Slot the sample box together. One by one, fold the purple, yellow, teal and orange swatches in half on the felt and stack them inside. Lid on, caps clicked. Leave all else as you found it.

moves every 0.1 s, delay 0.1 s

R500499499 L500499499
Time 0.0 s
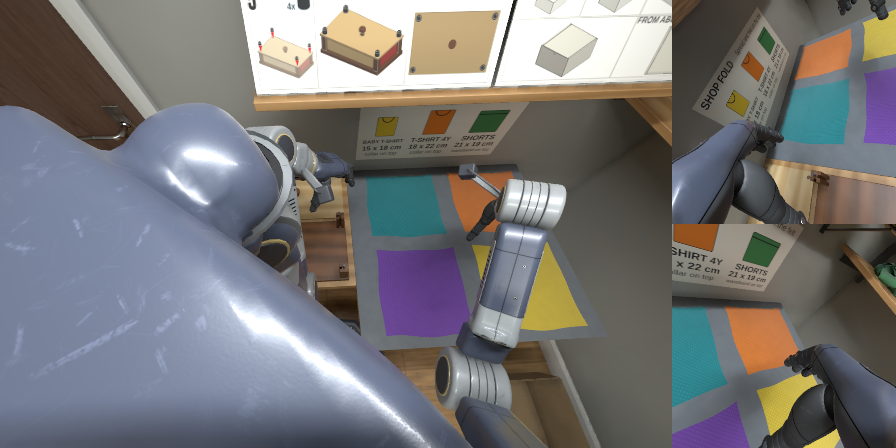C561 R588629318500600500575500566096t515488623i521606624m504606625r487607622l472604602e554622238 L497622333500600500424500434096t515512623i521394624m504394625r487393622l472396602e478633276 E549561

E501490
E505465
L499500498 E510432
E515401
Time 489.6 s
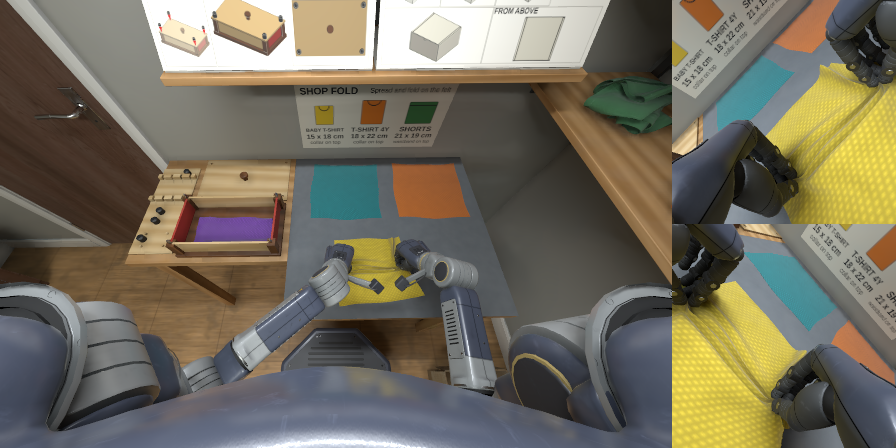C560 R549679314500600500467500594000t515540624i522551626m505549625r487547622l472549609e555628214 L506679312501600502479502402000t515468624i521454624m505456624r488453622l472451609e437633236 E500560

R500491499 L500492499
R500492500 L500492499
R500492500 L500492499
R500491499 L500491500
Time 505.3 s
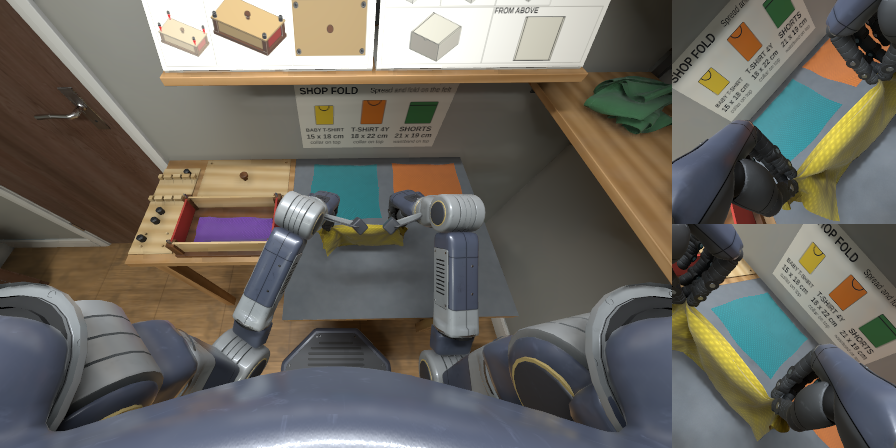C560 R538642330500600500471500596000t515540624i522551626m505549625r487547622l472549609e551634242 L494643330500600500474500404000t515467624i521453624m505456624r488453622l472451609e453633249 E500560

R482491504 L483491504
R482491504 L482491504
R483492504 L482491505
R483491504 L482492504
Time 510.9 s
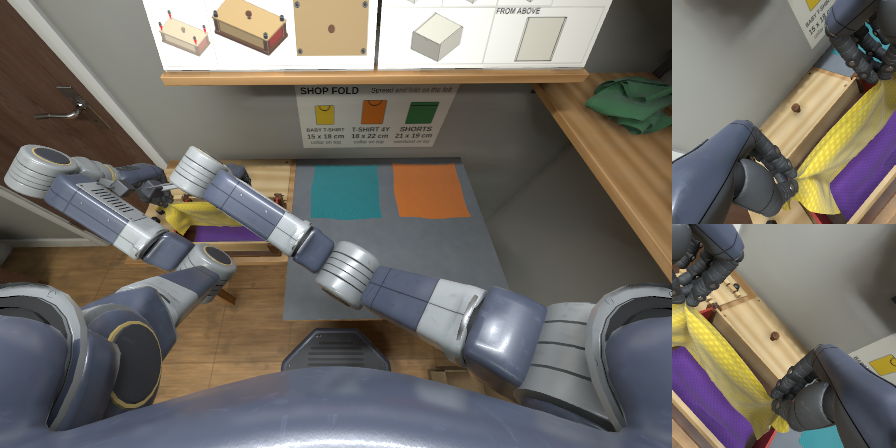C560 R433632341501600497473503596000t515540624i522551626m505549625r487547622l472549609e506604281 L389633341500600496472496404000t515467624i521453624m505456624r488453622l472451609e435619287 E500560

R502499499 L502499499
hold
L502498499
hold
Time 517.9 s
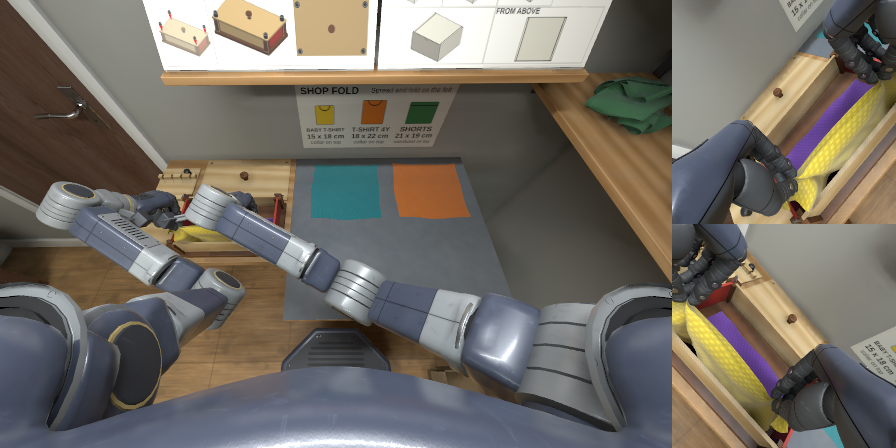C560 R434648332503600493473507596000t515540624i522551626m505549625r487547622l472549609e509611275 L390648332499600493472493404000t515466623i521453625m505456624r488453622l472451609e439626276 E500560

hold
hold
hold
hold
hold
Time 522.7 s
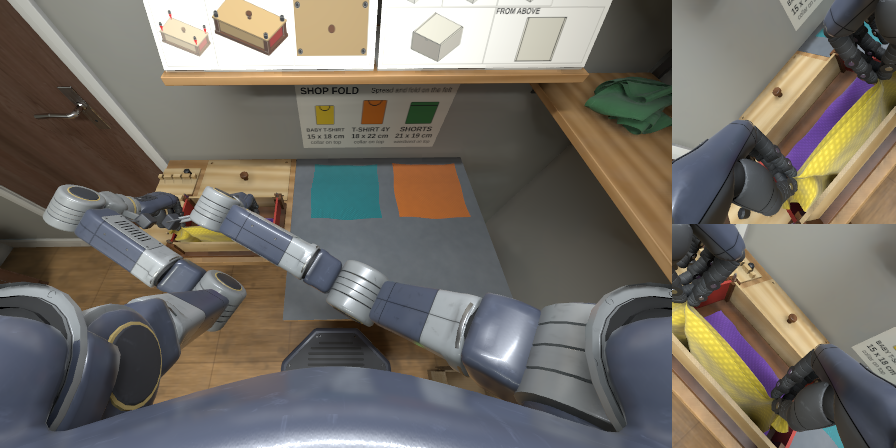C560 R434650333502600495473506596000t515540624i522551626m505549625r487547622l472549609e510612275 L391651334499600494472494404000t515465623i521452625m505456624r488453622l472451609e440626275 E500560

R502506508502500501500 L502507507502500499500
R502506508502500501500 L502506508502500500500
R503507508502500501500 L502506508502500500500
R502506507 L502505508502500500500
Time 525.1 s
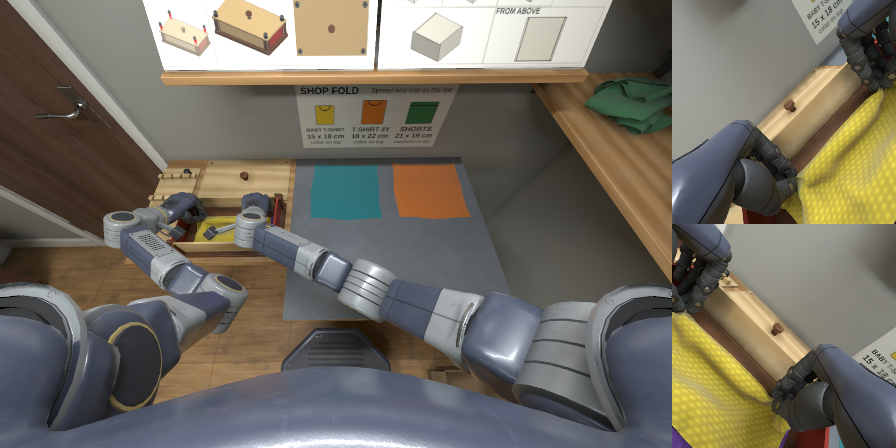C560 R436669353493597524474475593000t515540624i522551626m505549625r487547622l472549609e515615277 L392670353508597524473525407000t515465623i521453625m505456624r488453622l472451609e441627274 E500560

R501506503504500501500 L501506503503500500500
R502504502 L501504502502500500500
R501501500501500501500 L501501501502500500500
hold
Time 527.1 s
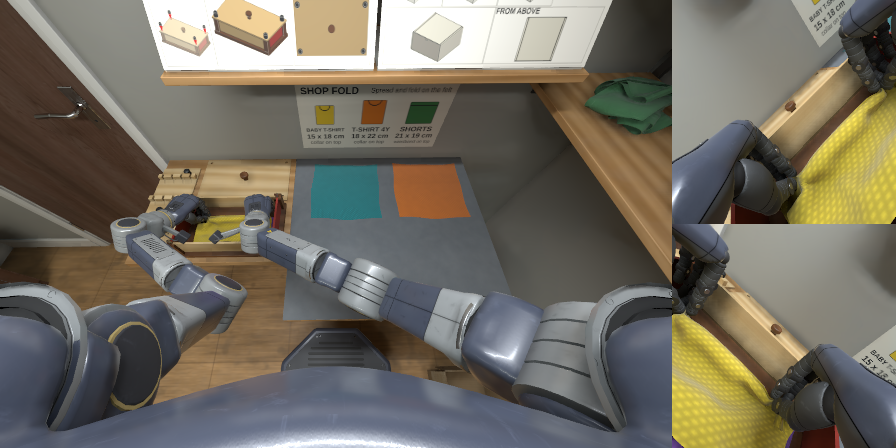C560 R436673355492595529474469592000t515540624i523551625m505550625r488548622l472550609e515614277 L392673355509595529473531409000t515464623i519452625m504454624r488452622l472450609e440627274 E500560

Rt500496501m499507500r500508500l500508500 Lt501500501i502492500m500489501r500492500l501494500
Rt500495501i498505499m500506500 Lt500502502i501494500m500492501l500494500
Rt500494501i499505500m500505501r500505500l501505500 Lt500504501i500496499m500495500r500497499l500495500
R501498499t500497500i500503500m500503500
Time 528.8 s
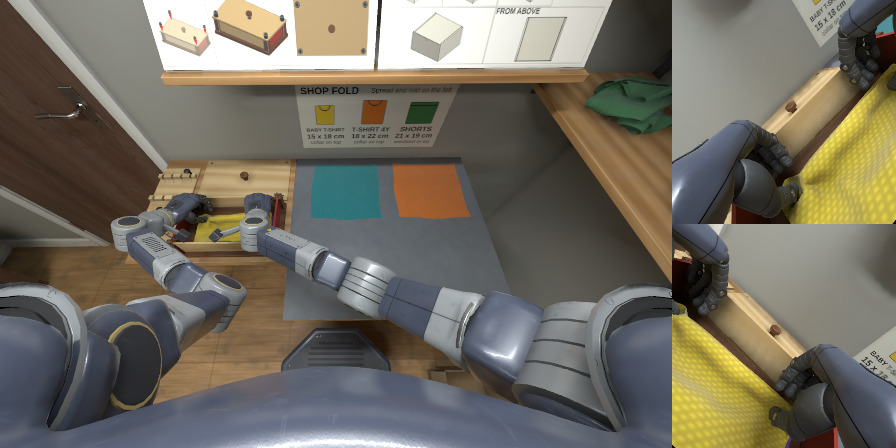C560 R436672356492595530474469592020t515530624i521564625m504564625r487565622l473567609e515614278 L393672356509595529473531409020t515471624i521436625m504437625r488437621l472433610e440627275 E500560

L501498501m500496501r499495501
Lm500496501
Lr499496500
hold
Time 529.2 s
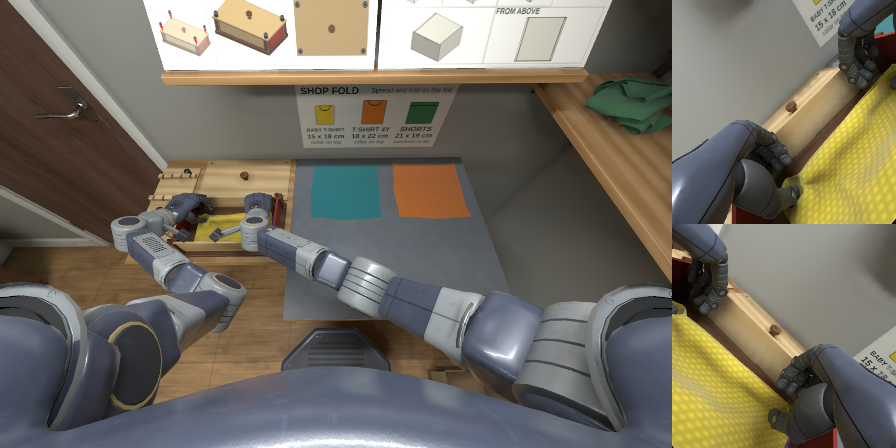C560 R436672356492595530474469592024t515527624i521566625m504566625r487567622l473569609e515614278 L392672356509595530473531409024t514472624i521433625m504433625r488433622l472432610e440627275 E500560

R501497499 L501496501
R501493499 L501493501
R501490500 L501489501
R501488500 L501486501m500499500e501497506
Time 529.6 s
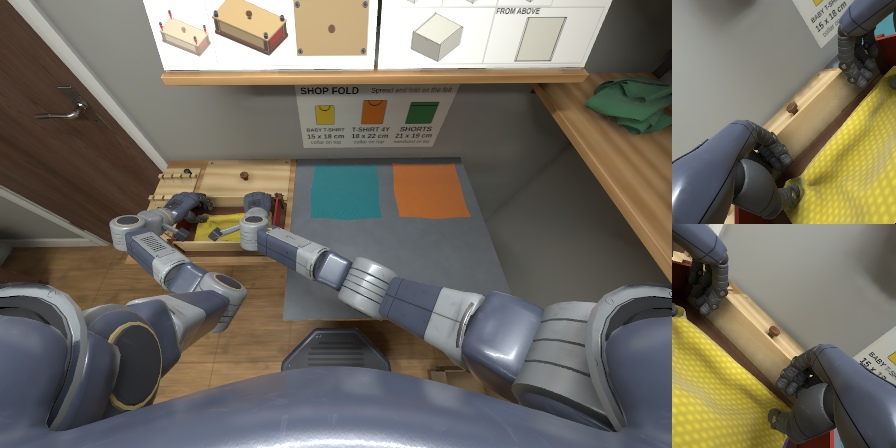C560 R436670356492595529474469592024t515527624i521566625m504566625r487567622l473569609e515614278 L393671356509595529473531409024t514472624i521433625m504432625r487433621l472432610e440627275 E500560

R501486499 L501485500499500500500
R501486498499500499500 L502485499m500501500r500497501
R501487497497500499500 L502487497497500501500r500501500
R501487497496500499500 L501487496496500501500m500502500r500502500
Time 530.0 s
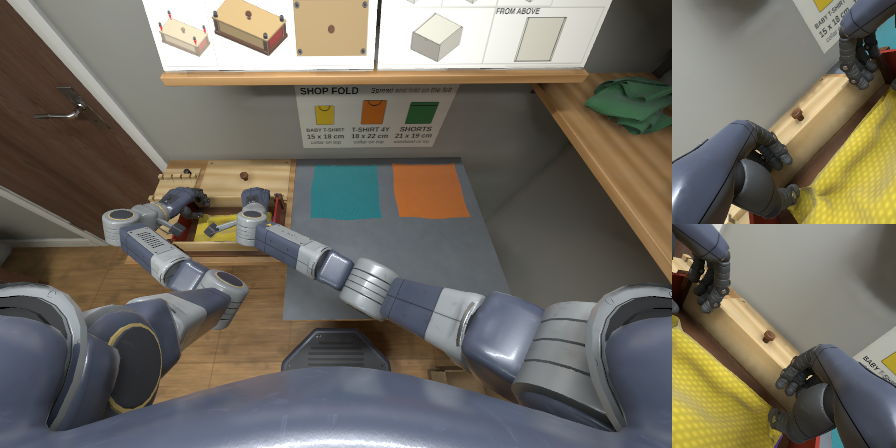C560 R436665355493596528474471592024t515527624i521566625m504566625r487567622l473569609e516615277 L393665356509596528473530408024t514472624i521433625m504432625r487430622l472432610e441626276 E500560

R502487496496500499500 L501487496496500501500r500503500
R501486496497500499500 L502487496496500501500
R501487496497500499500 L503487496496500501500
R501487495496500499500 L502487496496500501500
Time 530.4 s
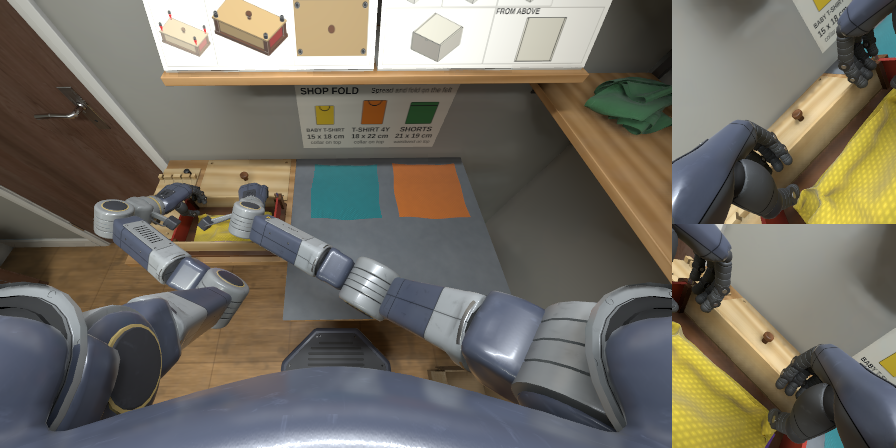C560 R436660354494597523474476594024t515527624i521566625m504566625r487567622l473569609e516615278 L393660354507597522473523406024t514472624i521433625m504434625r487433622l472432610e441626276 E500560

R502487495495500499500 L502487496496500501500
R502487495496500499500 L502487495496500501500
R503488495496500499500 L503487495496500502500
R503488495495500499500 L503487495496500502500
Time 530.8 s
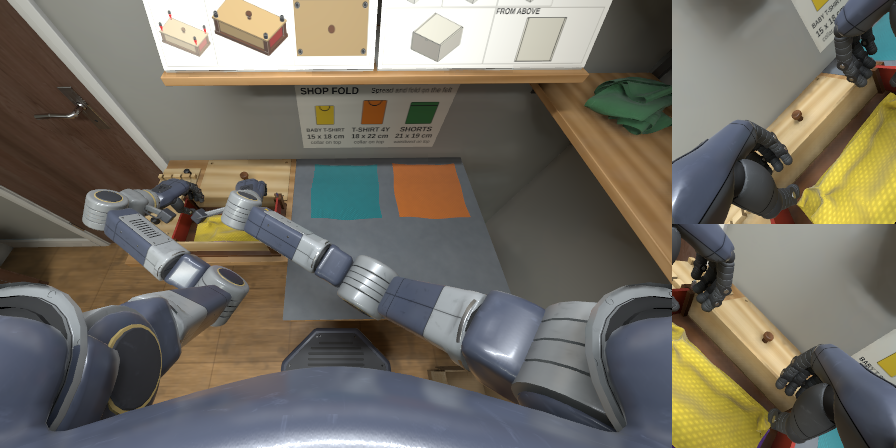C560 R437655352495598517474483595024t515527624i521566625m504566625r487567622l473569609e515614278 L393655353505599516473517405024t514472624i521433625m504434625r487433622l472432610e441625277 E500560

R502488495495500498500 L503487495495501501500
R502488495496500498500 L502488495495500501500
R502490496497500499500 L501491496497500501500
R502492497498500500500 L502493497498500501500
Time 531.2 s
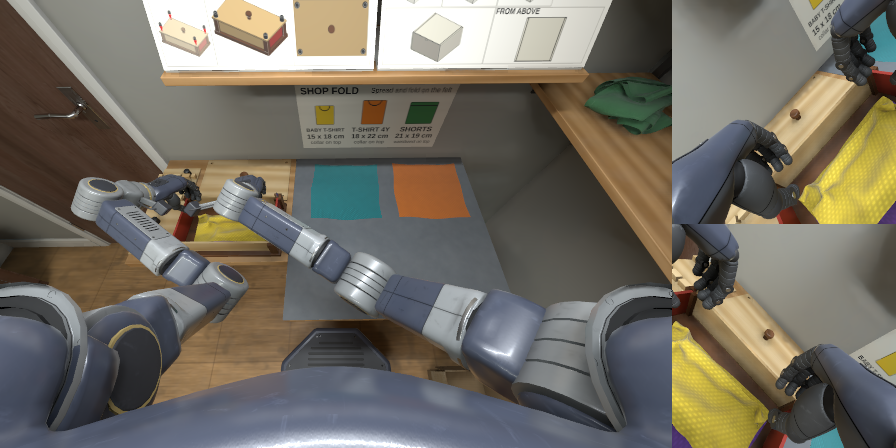C560 R437650350498599510473490596024t515527624i521566625m504566625r487567622l473569609e514612279 L394650350503600509473510404024t514472624i521433625m504434625r487433622l472432610e441625279 E500560

R502495498499500500500 L502495498
hold
R501500499
hold
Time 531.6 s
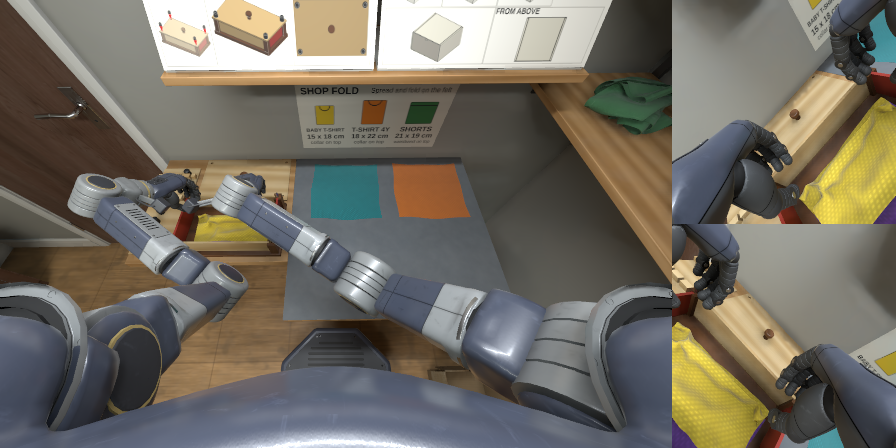C560 R438648350498600508473491596024t515527624i521566625m504566625r487567622l473569609e513612279 L394649350502600508472508404024t514472624i521433625m504434625r487433622l472432610e440624279 E500560

Rt500505500i500496500m500496500r500495500l500496500 Lt501496500i500504500m500504500r500505500l500505500
R500502498500499500500t500506500m500495500l500495500 L501502497500501500500t501495500m500505500r500506500l500506500
R499505496500497500500i500495500m500495500r500494500l500495500 L502505496500503500500i500505500m500505500r500506500l500506500
R498509494500496500500t500505500i500495500m500495500r500494500l500495500 L502508494500504499500t500496500i500505500m500505500r500506500l500506500
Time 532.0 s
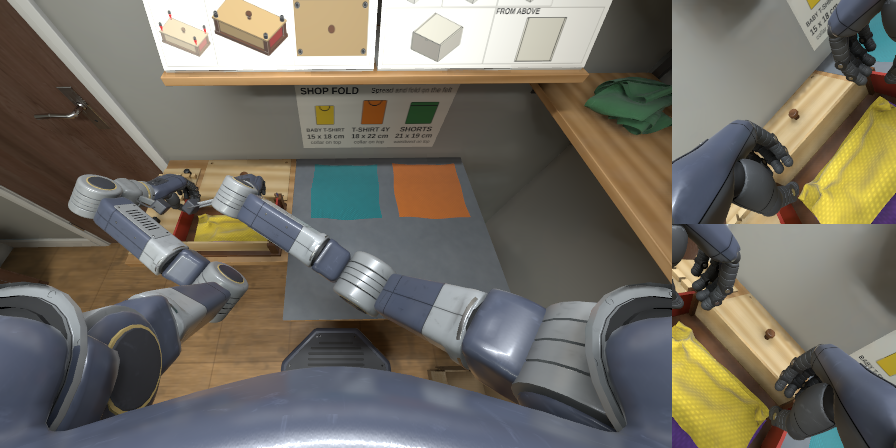C560 R437649349498600508472491596016t515532624i521563625m504562625r487563622l472565609e513612279 L394650350503600508471508405016t515469624i521437625m504438625r487438622l472436610e440625279 E500560

R498511493501495501500t500504500i500495500m500495500r500494500l500495500 L502511492501504500500t500496500i500505500m500505500r500506500l500506500
R497512493501494501500t500504500i500495500m500495500r500494500l500494500 L503513492501504500500t500496500i500505500m500505500r500506500l500506500
R497512493501494500500t500505500i500495500m500495500r500494500l500494500 L503513492501505500500t500496500i500505500m500505500r500506500l500506500
R497512493500494500500t500505500i500495500m500495500r500494500l500494500 L503512492501505500500t500495500i500505500m500505500r500505500
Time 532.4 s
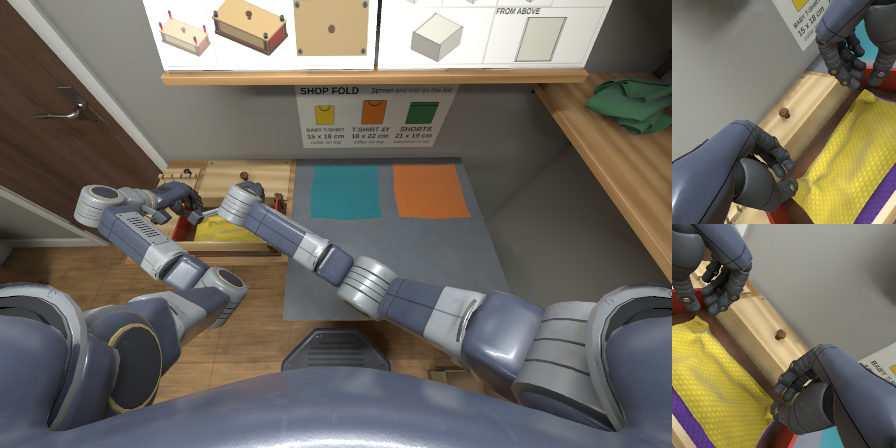C560 R436654347497600509464490593006t515536624i521557625m504557625r487556622l472559609e515614278 L395655347504600509465509407006t515464624i521443625m504443626r487445622l472443610e440626277 E500560

R496512494501494501500t500505500i500495500m500495500l500495500 L503513492501504499500t500495500i500505500m500505500
R497513494502495501500t500502500i500497500m500499500 L504513493502504499500t500495500i500505500m500504500
R497514494502495501500t501510497i499494498m500497499 L504513494502504499500t500496499i500503499m500502499
R497513494502495502500t503522491i499488495m501494497 L504513494503503499500t501485495i499509497m500505498
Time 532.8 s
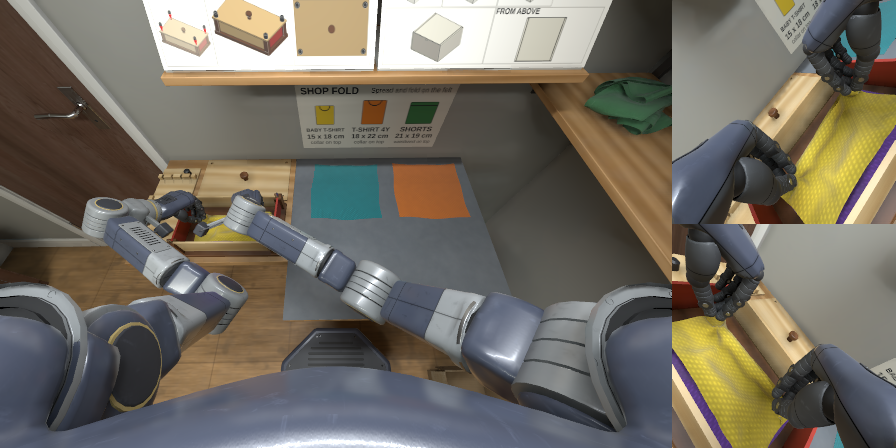C560 R434661344496599510457489590000t515541625i521553626m504552625r487551622l472553609e516616276 L396661344506599511459512410000t515459625i521447626m504449626r487449622l472447610e441627274 E500560

R497513495503495502500t504533482i498482491m501490495 L504513494503502499500t503473487i498516493m500508496
R497514497503496502500t504525488i499485494m501493497 L505513496503503499500t502480491i499512495m500505497
R497513498503496502500t502515493i498490496m500496498 L505512498503503499500t502491496i500508497m500502499
R498512501503497502500t501504498i498496498m499498499 L503512501503502498500t502500500i502503499m501500500
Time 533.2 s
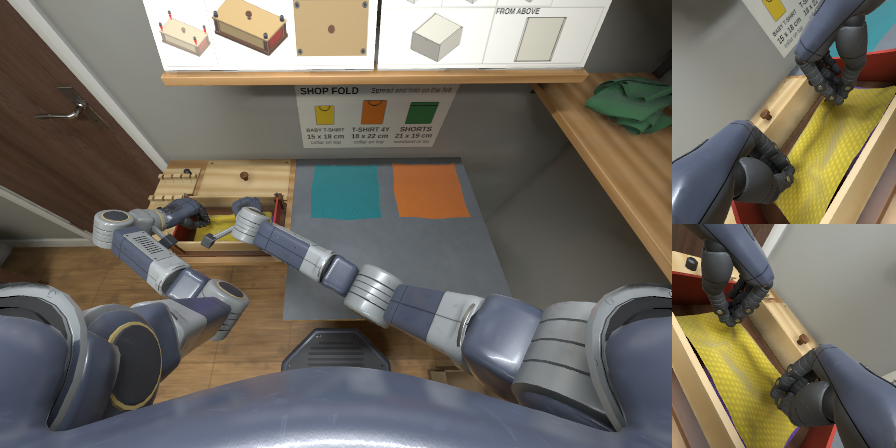C560 R432667343492599514451484586000t515547622i524552625m505550625r487551622l472553609e518617275 L398667343508599514455516412000t514455623i520448626m503451624r487449622l472447610e441628272 E500560

R499512504504498502500t500498500i498499499m499500500 L502511504504501498500i500503499
R500509505503499502500 L502509505503501499500t500499499
R500506504502499502500 L502506504502501499500t500498499i500503499
R501502503502499501500i500498500 L501502503502501499500r500504500l500503500
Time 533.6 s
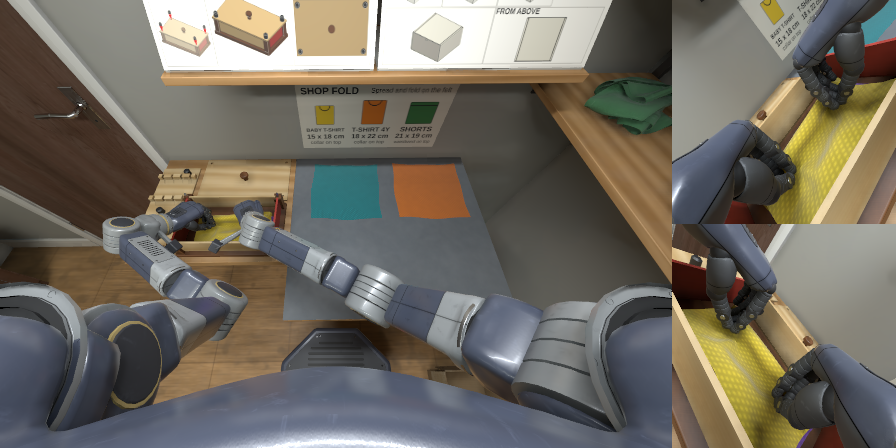C560 R431672345489598518449479583000t514544623i522553625m504551625r487551622l472553609e518618275 L399672345511598518454521414000t515458624i521448626m504450625r487449622l472447610e441628271 E500560

R501500503502500501500 L501500502502500499500t502485494i499509496m500504498l500505500
R501500503502500501500m500499500 L501500503502500499500t504473486i498516492m500507496
R501500504502500502500 L501500505502500499500t505467481i498520490m501509495
R501500505502500502500 L501499506503500499500t505469483
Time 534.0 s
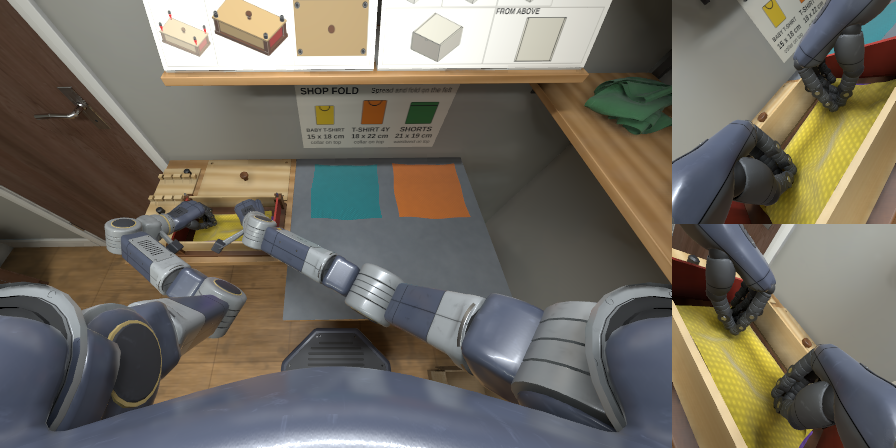C560 R431672347488597521449476582000t514543623i522553626m504550625r487551622l472553609e518617276 L399673347513597521454525415000t514454622i522449625m504451624r487453622l472451610e440628272 E500560

R502500506503500502500 L501499505503500499500i497519491
R502499506 L500500505
R502500505502501501500 L500500506502500499500i498521490
R501499506502501501500 L501499506502500499500
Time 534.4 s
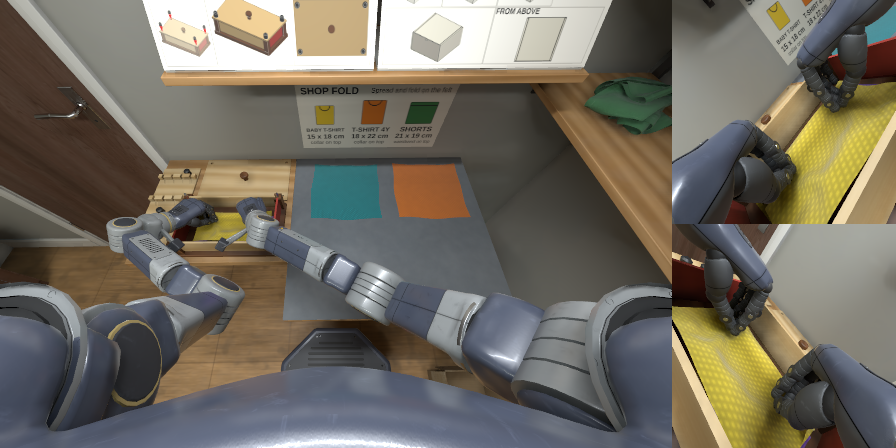C560 R431673350485596524450472582000t514543623i522553626m504550625r487551622l472553609e519617276 L399673350514596524454528416000t515452622i521447626m506451625r487453622l472452610e439627274 E500560

R501500505502500501500 L501499506502500499500
R501499506502500501500t501508498i499495498m501498499r500496500l500496500 L501499506
R501499506502500501500t503521491i498488494m501495497 L501499506502500499500
R501499506502501502500t505532483i497481491m501491495 L501500506502501499500
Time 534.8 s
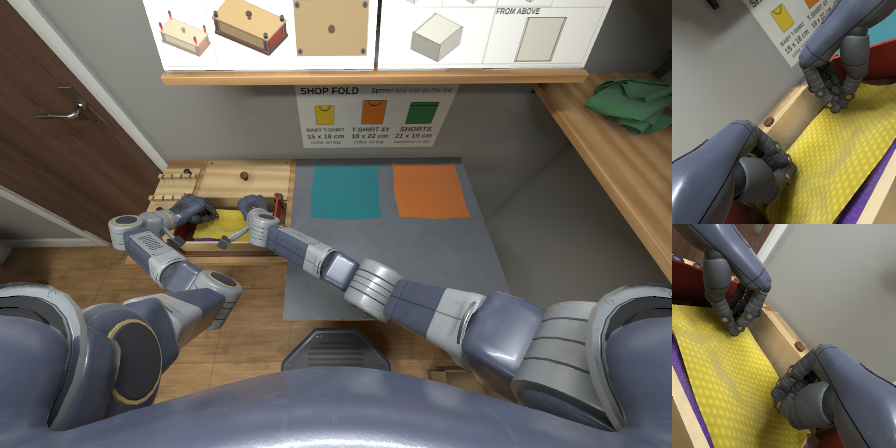C560 R431673353484595527450469581000t514544623i522552626m504550625r487549622l472551610e518616277 L399673353516595527455531416000t515452622i522448626m506451625r487453622l472452610e438626276 E500560

R501499506t505532482i498481490 L501499506502501499500
R502500504501500501500t506529483 L501499505502500500500
R501499502t506527484i497481491 L501499503
R502500500501500500500t506527484 L501499501
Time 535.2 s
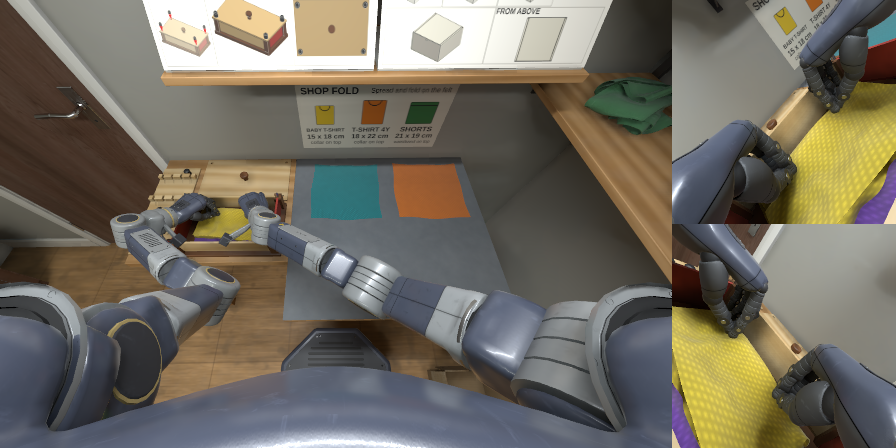C560 R431673356483594528451467581000t513549622i521552625m503550625r487547622l472549609e517615278 L399673356517594529455534418000t515452622i522448626m506451625r487453622l472452610e437625277 E500560

R501498500
R501499499t506527484
hold
hold
R501495499 L501496499
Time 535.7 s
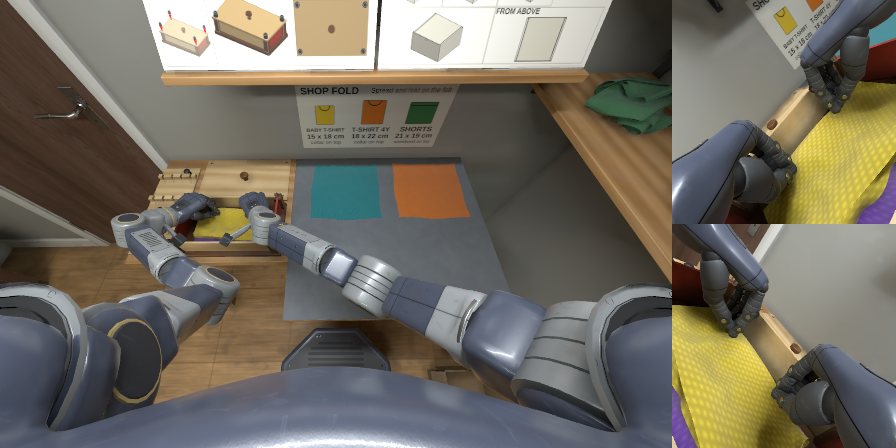C560 R431673356483594529451466581000t513549622i522552625m503550625r487547622l472549609e517615279 L399673356517594529455534418000t515452622i522448626m506451625r487453622l472452610e437625278 E500560

R502490499499501500500 L501491499499500500500
R503485498498502499500 L500486498498499501500
R503481497498502498500 L500482498498499501500
R504479496497502498500 L500481497497498502500e505499503
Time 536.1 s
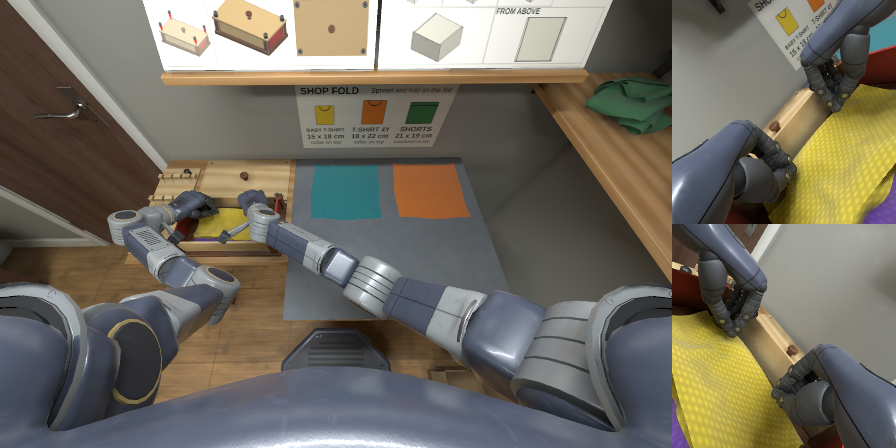C560 R431670356484595528452468582000t513549622i522552625m503550625r487547622l472549609e518615278 L398670356516595528455532417000t515452622i522448626m506451625r487453622l472452610e437625277 E500560

R505480495495504498500 L499481495496496502500
R506481493494505497500t505521489i498484493m501493496r500504500l501504500 L499481494495495502500t504477488i497518492m499507496r500496500l500496500
R506482492495505497500t503513494i499489496m501495498 L499482493494496503500t502486493i498513495m498504498
R506483493495506497500t502505497i500493498m500497499 L499483494495496503500t500494496i499508497m498502499
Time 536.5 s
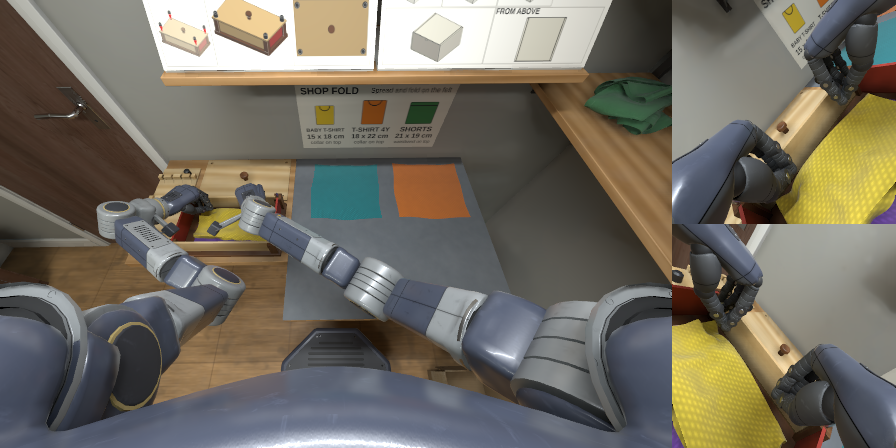C560 R433661354489597522456475586000t513549622i521552626m503550625r487547622l472549609e518616278 L397662354512597523459526413000t515452622i522448626m506451625r487452622l472451610e439625277 E500560

R506484494495506498500t501497500i501498499m500499500 L498484495495495502500t499504500i499502500m499499501
R506485495495506498500t500496500i500499500m499500500 L499485495495495502500t500504500m499499501
R507487496495506498500 L500485496495495502500i499501500
R507487496496506498500 L500485497495495502500t500501500
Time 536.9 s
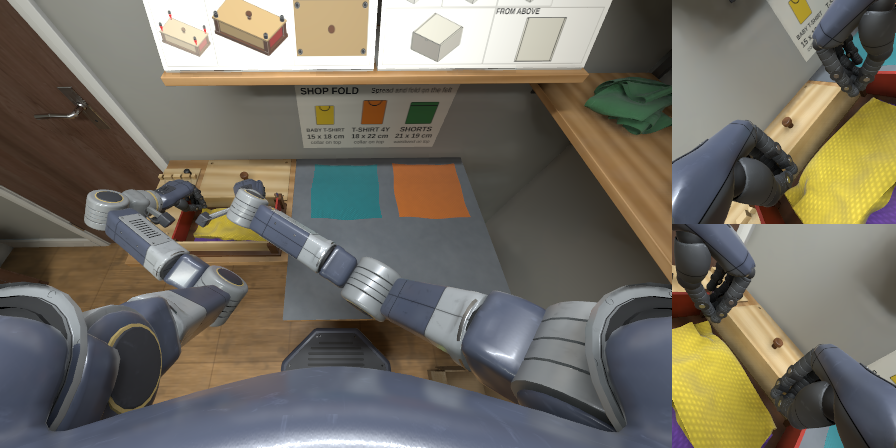C560 R436655351494599516463483591000t514545622i523552626m503550625r487551622l473553609e516615278 L396655352507598516464517408000t514455622i523448626m503450625r487449622l472448610e441625277 E500560

R507486496496506498500 L499485497495495502500
R507489496496506499500i499498499m501500500 L499488497496496501500
R505492497497504499500 L500492498497497501500m501500500
R503495498498502499500t500501500 L500495498i500502500
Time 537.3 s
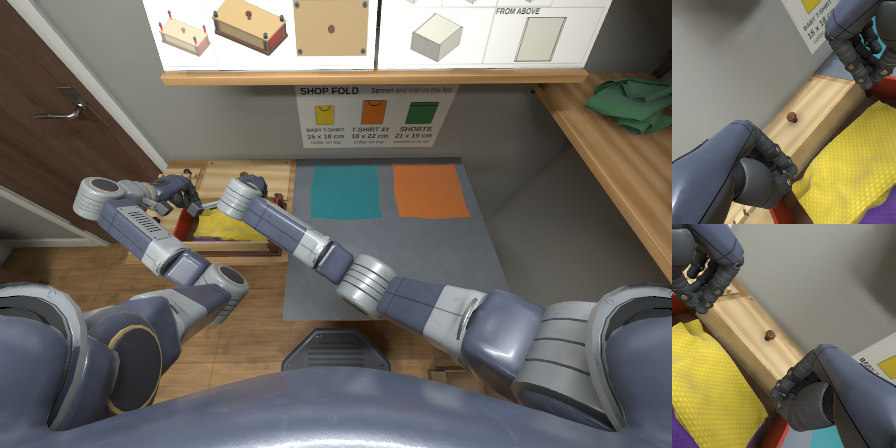C560 R438650350497599510472490595000t514544622i523552626m503550625r487551622l473553609e515613278 L396650350504599509471510405000t514457622i522448626m503450626r487449622l472448610e441625279 E500560

hold
hold
hold
R507499500 L508498500
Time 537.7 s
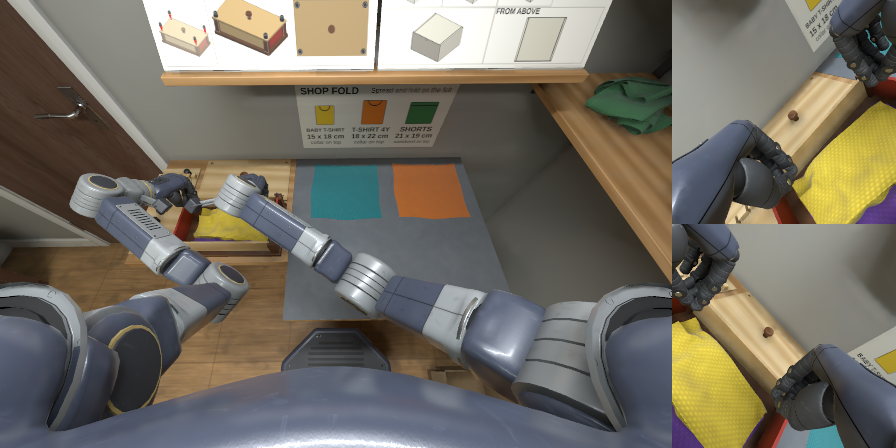C560 R439649349498600508473492596000t514545622i522552626m504550625r487551622l473553609e514613279 L395649350503600508472508404000t514457622i523449626m504450626r487449622l472448610e441625279 E500560

R514498501t500499500i501500500m500501500r500501500l499501500 L515498501t500500501i499500500m500499500r500499500l500498500
R523498501t500489501i501509502m499509501r500508500l500505500 L523498501499500500500t500509502i501492501m500493500r500492500l500493500
R529498502499500500500t500491501i501506500m500506500r500506500 L528498502t500508501i500494500r500494500l499493500
R531498502t500484501i499512500m500512500r500514500l500512500 L531497503t501515501i500484501m500489500r500486500l500489500
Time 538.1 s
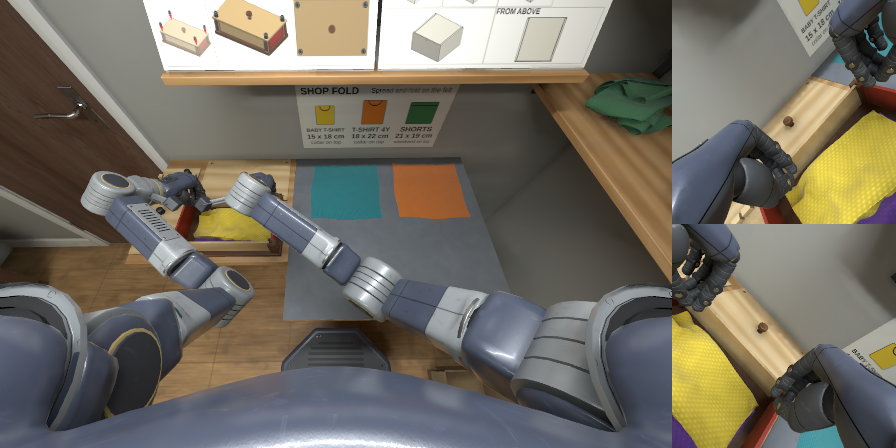C560 R446648350498600508473492596001t514540623i523556627m503555626r487554622l473555609e518616278 L403648351503600507472508404000t514460623i523445626m504446626r487445622l472444610e443626277 E500560

R531497503t500495501i499503499m501504500r500504500l500506500 L531497502499500501500t501504500i499496500m500496500r500497500l501496500
R530497502499500500500t501490501i499510500m500510500r500509500l500508500 L530497502t501509501i499491500m500490500r500491499l500493500
R529498502t501485501i499515500m500514500r500510500l500512500 L530497502t500514500i499488499m500487500r500487500l500489500
R530498503499500499500t501485500i499515499r500516500l500513500 L530498502499500500500t500515501i499485499m500487500r501487500l499483500
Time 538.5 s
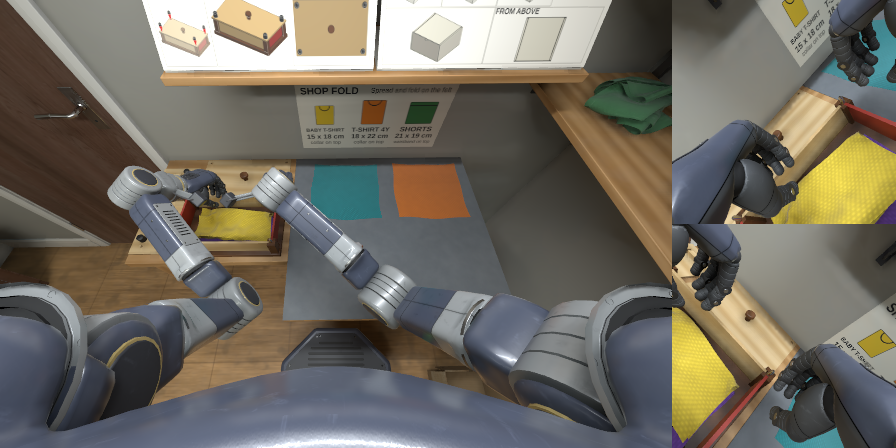C560 R459647352498600506473493596021t514529624i522565626m504564626r487564622l473565610e525621276 L415648352502600506472506404019t515471624i522436626m504437626r487436622l472435610e448628272 E500560

R530498503m501511500r500510500l500512500 L530498503t500511500m500488500r500489500l500488500
R530499504t500496500r500507500l500508500 L530499504r500494500l501493499
R530500505499500500500 L529499505e509501497
R529501507 L529500507499500500500
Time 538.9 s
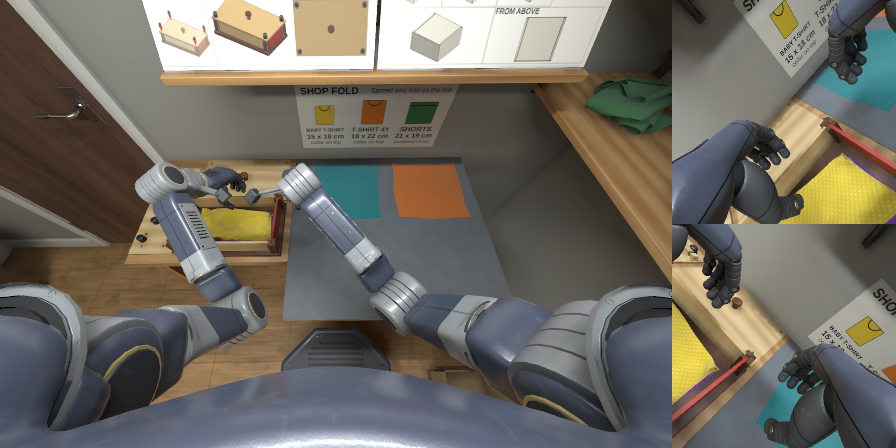C560 R472647354499600505473494596047t515516624i521578625m504578626r487577622l472579610e531624273 L428647354502600505472505404046t515484624i521422626m504423626r487422622l472421609e451630268 E500560

R528502509499500499500 L528501509l500499500
R527502510 L528502511
R528503511 L528503511
R528503511499500500500 L528503511499500500500
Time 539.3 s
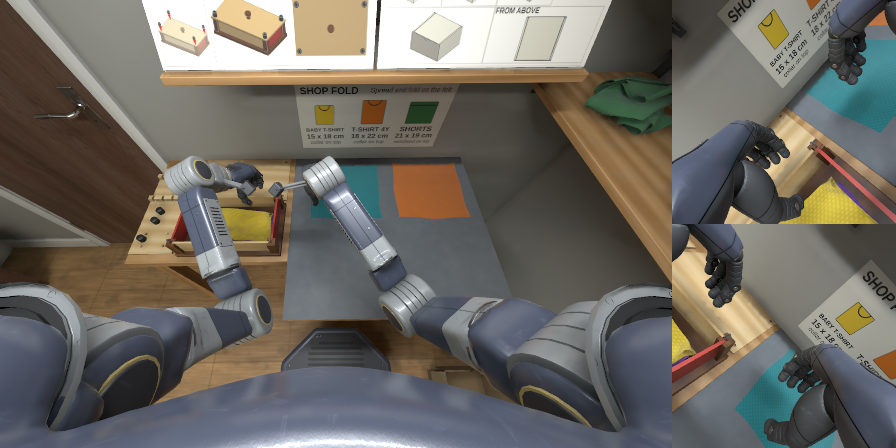C560 R483648358499600504473496596047t515516624i521578625m504578626r487578622l472580610e535626273 L440648359502600504472504404047t515484624i521422626m504422626r487421622l472419609e454630267 E500560

R528503511 L528503511
R527503511 L527503511
R527503510 L527503510500500501500
R527503510499500500500 L527503510
